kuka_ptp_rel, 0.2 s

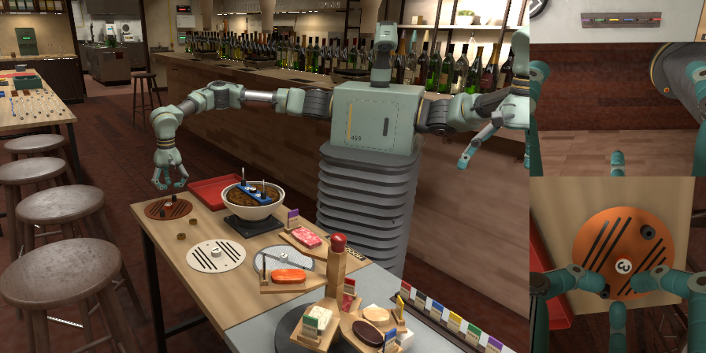R joints 112 77 -123 77 -111 95 -142, 426 -606 870, 0 0 -100, 38 -93 0, 28, tips 0 -22 132, 19 11 131, -19 11 132. L joints 126 44 -108 71 -119 135 -115, 526 362 1141, 0 0 -100, 0 -100 0, 142, tips 0 82 147, 71 -41 147, -71 -41 147. Torso joints 306. Base. Camera 1375 259 1411, -82 -43 -37, -46 89 0

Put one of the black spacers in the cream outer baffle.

R: PTP_REL {A1 4.95, A2 0.40, A3 0.90, A4 7.14, A5 -3.52, A6 6.58, A7 5.91}
R: GRIP(24.8)
R: SET_thumb({thumb_x 0.0, thumb_y 0.0, thumb_z 0.5})
R: SET_index({index_x -0.2, index_y 0.2, index_z 0.5})
R: SET_middle({middle_x 1.2, middle_y 0.2, middle_z 0.5})
